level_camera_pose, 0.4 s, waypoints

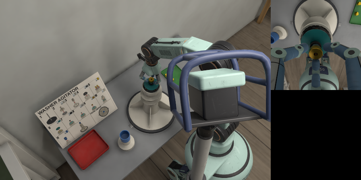R 31 1111 740, -1 100 0, 98 0 20, 35, tips 0 -26 146, 23 13 146, -22 13 146. Base. Camera 1463, -4 85 52, 100 5 0
R508778435499600500598500520035t500500500i500500500m500500500 B500500500

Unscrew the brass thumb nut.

R508778435500600501585500448026t500506500i496498500m504498500
